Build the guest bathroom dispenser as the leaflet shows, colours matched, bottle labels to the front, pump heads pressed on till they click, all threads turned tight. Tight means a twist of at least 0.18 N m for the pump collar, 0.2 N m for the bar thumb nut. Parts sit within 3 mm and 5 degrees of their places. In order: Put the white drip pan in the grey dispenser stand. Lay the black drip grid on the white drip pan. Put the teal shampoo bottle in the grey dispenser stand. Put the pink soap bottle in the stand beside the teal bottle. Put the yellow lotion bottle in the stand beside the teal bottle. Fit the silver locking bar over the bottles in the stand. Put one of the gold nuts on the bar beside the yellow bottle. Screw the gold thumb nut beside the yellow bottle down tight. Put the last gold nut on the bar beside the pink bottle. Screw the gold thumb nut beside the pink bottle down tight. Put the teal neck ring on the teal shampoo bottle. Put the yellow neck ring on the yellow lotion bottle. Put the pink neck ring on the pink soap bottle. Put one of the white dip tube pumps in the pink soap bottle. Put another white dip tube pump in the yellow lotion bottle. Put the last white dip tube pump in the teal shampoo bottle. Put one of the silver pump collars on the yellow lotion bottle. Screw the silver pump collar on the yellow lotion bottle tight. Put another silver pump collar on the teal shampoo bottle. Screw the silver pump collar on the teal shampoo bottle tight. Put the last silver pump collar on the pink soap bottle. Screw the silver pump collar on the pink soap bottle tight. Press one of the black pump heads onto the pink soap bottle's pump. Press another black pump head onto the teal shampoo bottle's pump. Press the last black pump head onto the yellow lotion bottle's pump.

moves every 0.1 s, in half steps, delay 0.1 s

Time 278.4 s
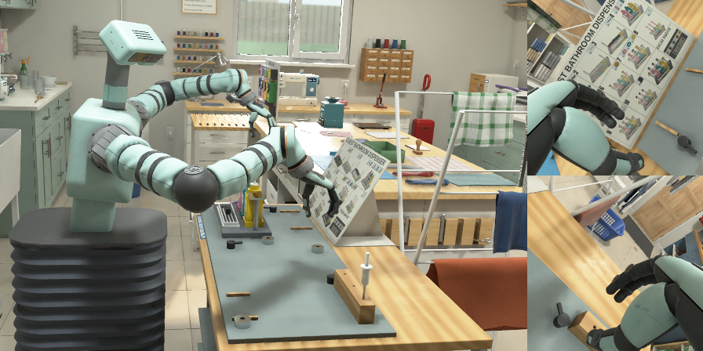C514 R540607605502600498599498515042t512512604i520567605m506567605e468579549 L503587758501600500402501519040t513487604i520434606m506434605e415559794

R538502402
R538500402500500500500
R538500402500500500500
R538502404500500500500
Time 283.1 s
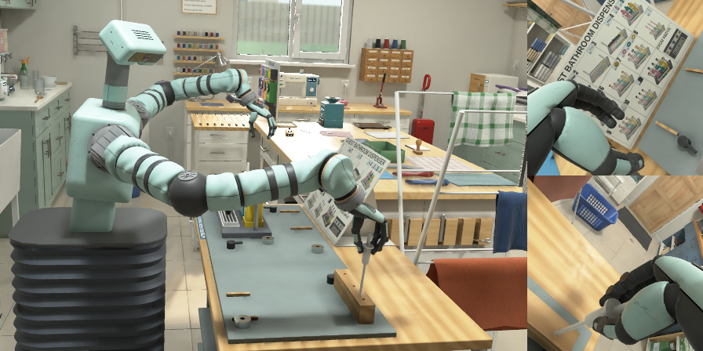C514 R561610560500600500599500515011t513525604i520548606m506550605e466580547 L503587758501600500402501519040t513487604i520434606m506434605e415559794

hold
hold
R488486524
R478476550
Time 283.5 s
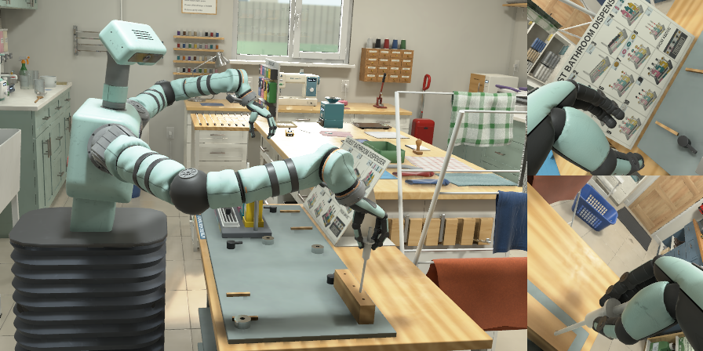C514 R561609560500600500599500515011t513525604i520548606m506550605e466580547 L503587758501600500402501519040t513487604i520434606m506434605e415559794

R470474570t499507498
R464474585500500498500t499508497i500497498m499495498
R463476592t499509497i500496498
R462476596t500509497m499494498
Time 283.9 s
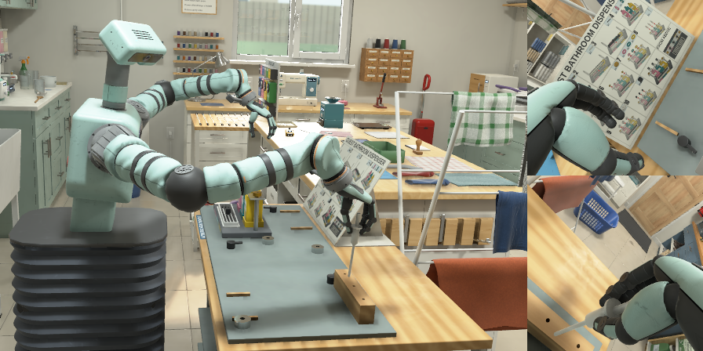C514 R555604575501600499599499515011t513526604i520548605m506550605e464577545 L503587758501600500402501519040t513487604i520434606m506434605e415559794

R462474596500500500500
R462474596
R462474596
R462474596
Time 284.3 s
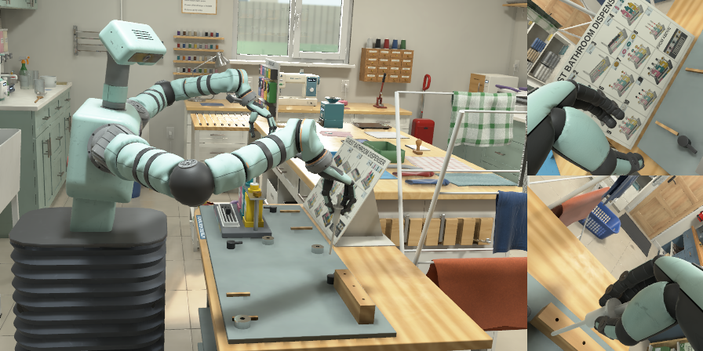C514 R547599596502600499599498515010t512526604i520547605m505550606e467575547 L503587758501600500402501519040t513487604i520434606m506434605e415559794

R460474594500498500500
R460474594
R462474594500500500500
R464476594500500498500
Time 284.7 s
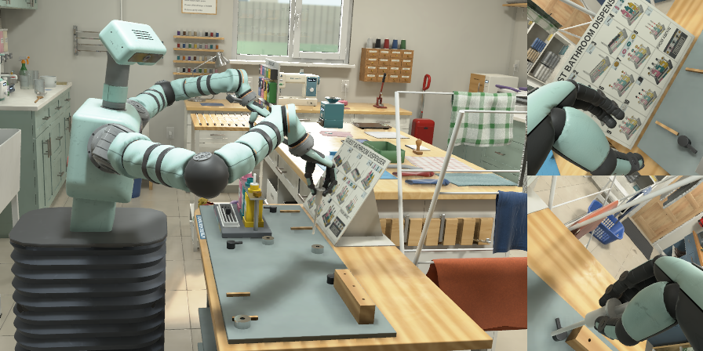C514 R538594617502600499599498515010t512526604i520547605m505550606e474572554 L503587758501600500402501519040t513487604i520434606m506434605e415559794

R462476594
R462474594
R462474594e540476568
R462474594e538474577
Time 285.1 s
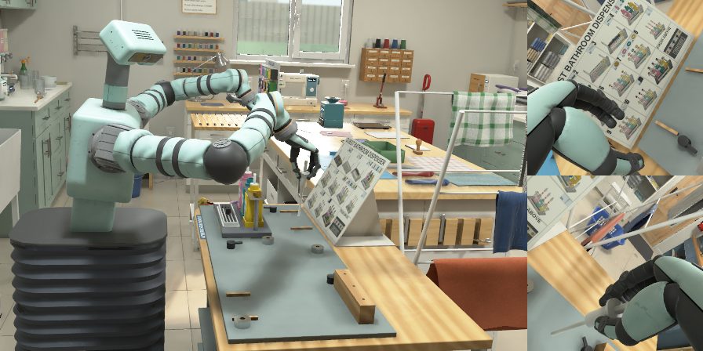C514 R530589638503600498599497515010t512527604i520547605m505550606e483567566 L503587758501600500402501519040t513487604i520434606m506434605e415559794

R462474594500500498500e534472581
R462474594
R461476592
R461474592
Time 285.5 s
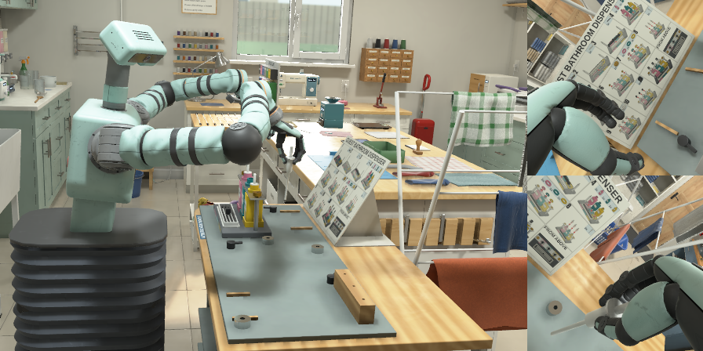C514 R520584662504600497599497515010t512527604i520547605m505550606e491557589 L503587758501600500402501519040t513487604i520434606m506434605e415560794

R461474592
R461474592500500498500e502470595
R461476592e496476596
R461476592e490478593
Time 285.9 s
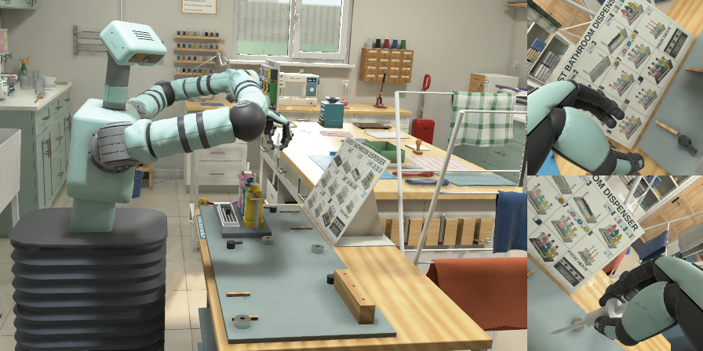C514 R513579680504600497599496515010t512527604i520547605m505550606e491550604 L503587759501600500402501519040t513487604i520434606m506434605e415559794

R461480592502498498500
R461486592
R461500592
R463512588502500498500
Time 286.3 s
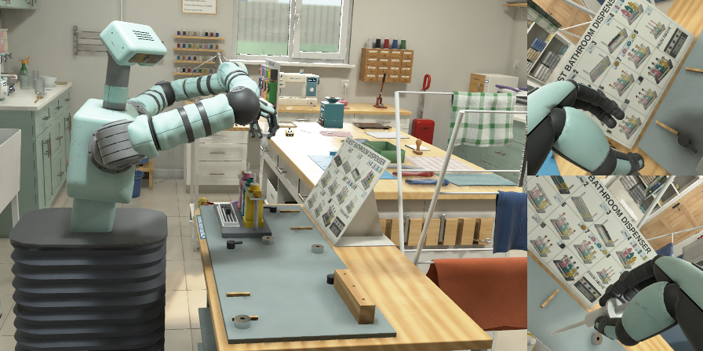C514 R504576702505600496599496515010t512527604i520547605m505550606e487545626 L503587759501600500402501519040t513487604i520434606m506434605e415560794

R467518577e473516578
R474524559e478526561
R485528533
R493528509
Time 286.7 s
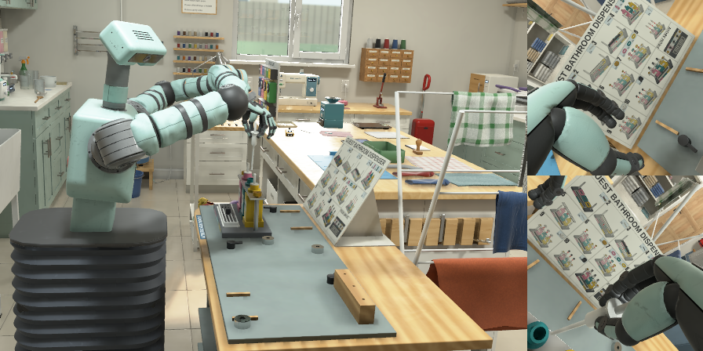C514 R497580719506600496599495515010t512527604i520547605m505550606e480546643 L503587759501600500402501519040t513487604i520434606m506434605e415559794

R498516498
hold
hold
Rm500493497
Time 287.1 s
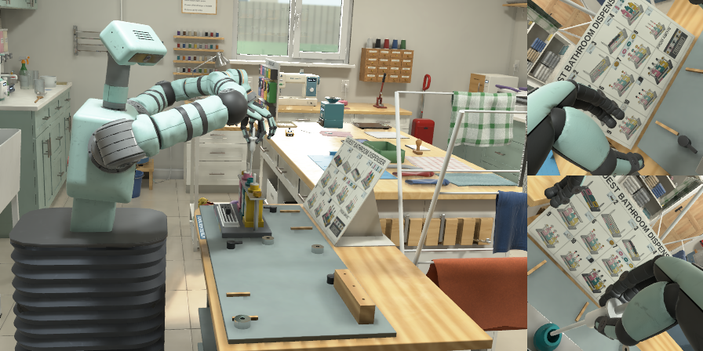C514 R497584721506600497599495515010t512527604i520547605m505550606e480549644 L503587758501600500402501519040t513487604i520434606m506434605e415559794

hold
hold
R499496494
R499496492
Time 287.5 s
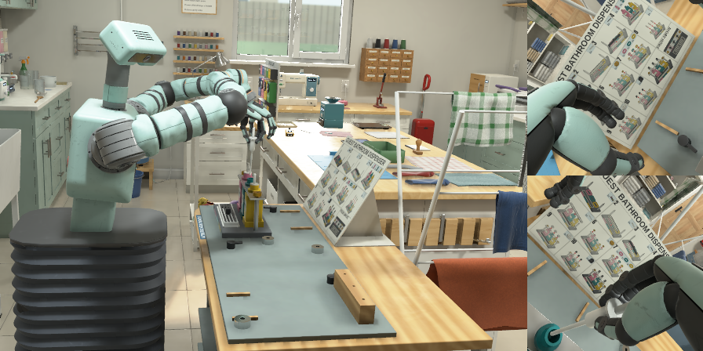C514 R496584721506600497599495515010t512526604i520547605m505550606e480549644 L503587759501600500402501519040t513487604i520434606m506434605e415559794

hold
hold
hold
R498508498495500497500
